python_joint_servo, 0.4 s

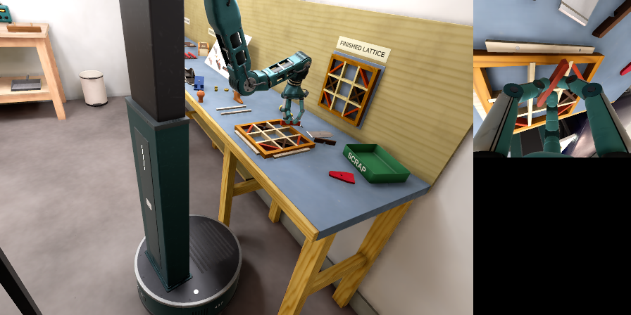R joints 9 17 94 14 -104 117, 448 -92 925, -22 -36 -91, -48 -77 42, 13, tips 0 -12 153, 14 8 154, -14 8 154. Torso joints 786. Base. Camera -420 -732 1393, 56 62 -55, 78 -62 10
arm.servo_j([0.163, 0.295, 1.639, 0.249, -1.818, 2.044])
arm.gripper.move(0.013)
arm.move_thumb(0.000, -0.012, 0.153)
arm.move_index(0.014, 0.008, 0.154)
arm.move_middle(-0.014, 0.008, 0.154)
torso.move(0.786)
base.move(0.000, 0.000, 0.000)

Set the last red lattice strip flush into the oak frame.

arm.servo_j([0.158, 0.159, 1.804, 0.359, -1.588, 2.412])
arm.gripper.move(0.000)
arm.move_thumb(0.000, 0.002, 0.146)
arm.move_index(0.002, 0.002, 0.147)
arm.move_middle(-0.002, 0.002, 0.148)
